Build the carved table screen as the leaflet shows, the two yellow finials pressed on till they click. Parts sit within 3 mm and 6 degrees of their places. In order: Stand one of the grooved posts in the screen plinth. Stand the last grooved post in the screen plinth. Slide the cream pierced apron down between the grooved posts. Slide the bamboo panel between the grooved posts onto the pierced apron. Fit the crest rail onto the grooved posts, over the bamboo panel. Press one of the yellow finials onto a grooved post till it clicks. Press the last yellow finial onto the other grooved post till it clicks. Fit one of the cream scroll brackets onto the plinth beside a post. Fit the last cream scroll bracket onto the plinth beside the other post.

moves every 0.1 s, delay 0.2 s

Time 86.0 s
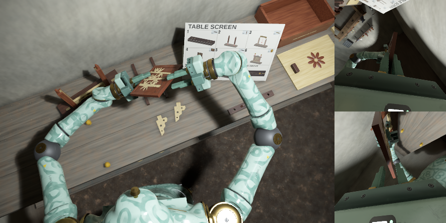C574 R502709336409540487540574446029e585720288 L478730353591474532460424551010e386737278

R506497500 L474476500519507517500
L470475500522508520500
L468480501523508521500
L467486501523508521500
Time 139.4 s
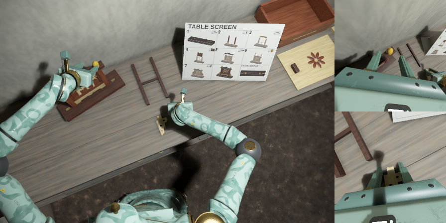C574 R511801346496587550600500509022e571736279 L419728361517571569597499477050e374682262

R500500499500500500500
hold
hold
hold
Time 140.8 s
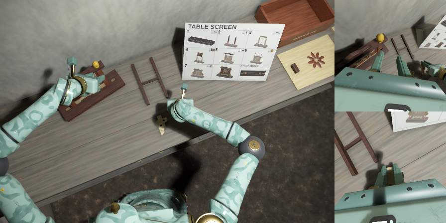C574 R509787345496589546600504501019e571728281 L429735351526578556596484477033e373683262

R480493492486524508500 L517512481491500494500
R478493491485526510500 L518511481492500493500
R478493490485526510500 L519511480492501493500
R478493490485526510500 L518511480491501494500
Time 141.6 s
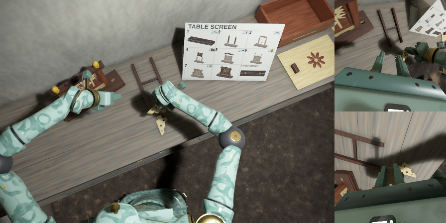C574 R490780337489599506567512427019e553729289 L445745335543583534590460483033e373688265

R475492491486526510500 L505502494
R476492492486527510500 L502501497499500499500
R476491492485527510500
R475492492485526510500
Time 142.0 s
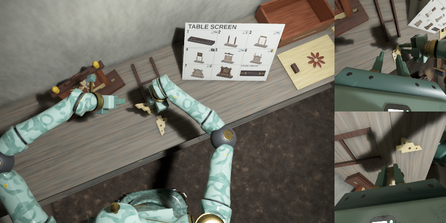C574 R479777334473596492531500405019e547732290 L448747332546583530589457485033e373690265

R475491493485526510500 L500499500
R475491493486526510500
R476491494486526510500
R477491494486524510500
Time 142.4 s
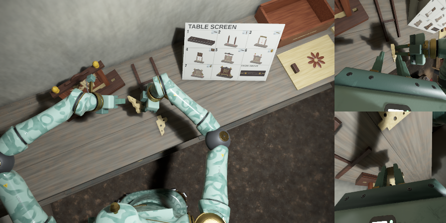C574 R468773331454588485492479403019e543739289 L448747332546583530589456485033e373690265

R481492495489520508500
R487495497492515505500
R493497498495508503500
R497499499498503502500
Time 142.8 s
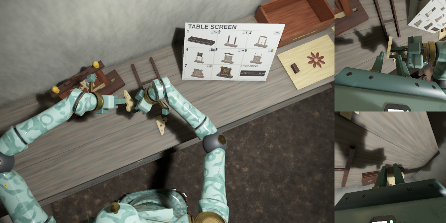C574 R460770329440579487467460414019e542746287 L448747332546583530589456485033e373690265

hold
R500499499
hold
hold
L502507503
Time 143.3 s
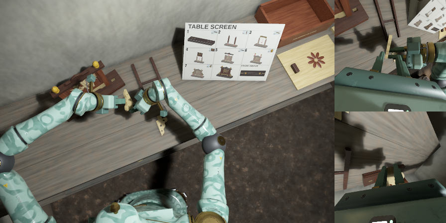C574 R459770329438577487466458416019e542747286 L448747332546583530589456485033e373690265

L504515507499499499500
L506519509
L508520508499499499500
L508518506
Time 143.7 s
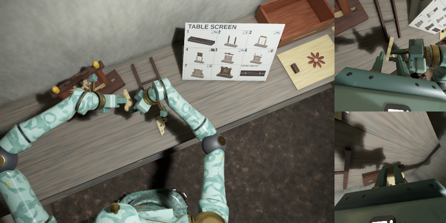C574 R459770329438577487466458416019e542747286 L449752335547583530588455486033e375693268

L508514504
L506509502
L503505502
L501502501
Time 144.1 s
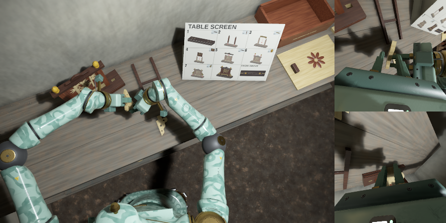C574 R459770329438577487466458416019e542747286 L453759337547583529588455487033e379698271

hold
hold
L500498499500500500467
L500499499
hold
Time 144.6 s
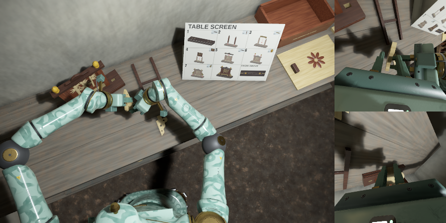C574 R459770329438577487466458416019e542747286 L453760338547583529588455487033e379698271

hold
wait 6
R500499500500500500521
hold
hold
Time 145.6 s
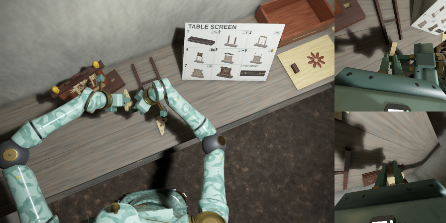C574 R459770329438578487466458416019e542747286 L453760338547583529588455487009e379698271

hold
R501498499
R503496500
R508491501
R513485501 L500499499
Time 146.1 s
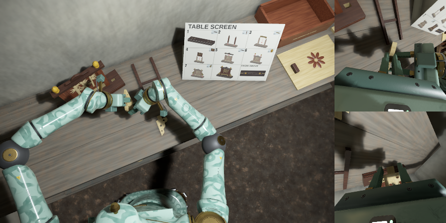C574 R459769329438577487466458416040e542746287 L453760338547583529588455487009e379698271

R514482502 L495500495502501500500
R513482502 L487502489504504501500
R510487501 L477505482506507501500
R505493500 L468508474509509502500
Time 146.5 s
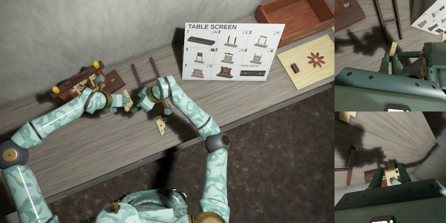C574 R465763330438577487466458416040e546742287 L451760336547583531588456485009e375698269

L462509468511511502500
L458509465512513502500e455503464
L457510467512513503500
L457510472511512503500
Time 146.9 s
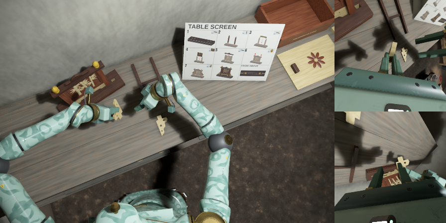C574 R467760330438577487466458416040e547742287 L437764324549579536586462466009e357698256

L455509483511512502500
L452509496510511502500
L450509507510510502500
L449508516510510502500
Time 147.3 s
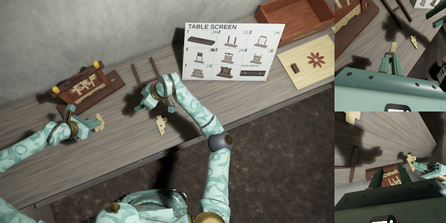C574 R467760330438577487466458416040e547742287 L417768314553574540579474445009e342706239

L448508519510510502500
L448508519510509502500
L449508519510509502500
L450508519510509502500
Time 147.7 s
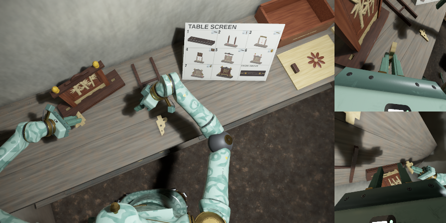C574 R467761330438577487466458416040e547742287 L393772321557570543570485431009e338715232

L457507516509508502500e504508509
L467505512507506502500
L479502508505504502500
L490502503
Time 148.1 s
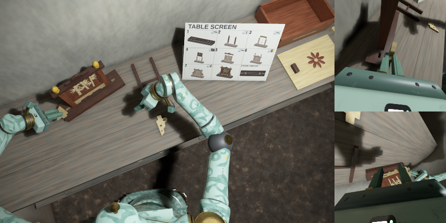C574 R467760330438577487466458416040e547741287 L372776328561565545562497421009e339720235

L497501501
hold
hold
hold
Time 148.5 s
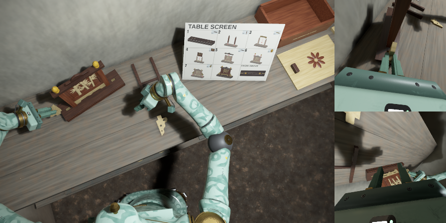C574 R467761330438577487466458416040e547741287 L368776330561565545560500420009e340721236

L506500505
L513502510
R501499500 L517503513499500501500
L517503513499499501500
